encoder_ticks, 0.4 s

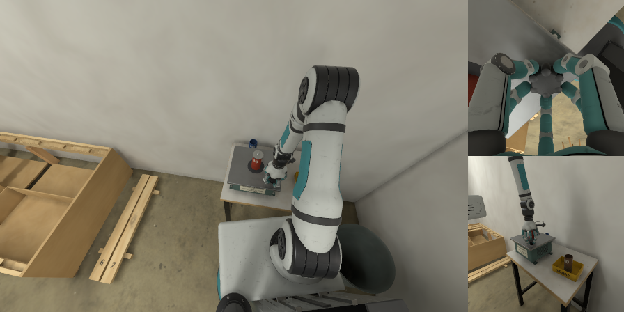R joints 11 43 125 -1 12 -158, 447 -76 182, 0 -1 -100, -85 53 0, 45, tips 0 -29 147, 29 -10 147, 18 25 147, -18 25 147, -29 -10 147. Torso joints 866. Base. Camera 14 180 1061, 57 -5 -82, -9 -100 0
2174,2543,3466,2032,2183,256,45,0,-29,147,29,-10,147,18,25,147,-18,25,147,-29,-10,147,866,0,0,2048

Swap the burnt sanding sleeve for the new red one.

2173,2536,3468,2032,2188,256,28,0,-19,141,14,-5,139,8,12,139,-8,11,138,-13,-4,139,866,0,0,2048
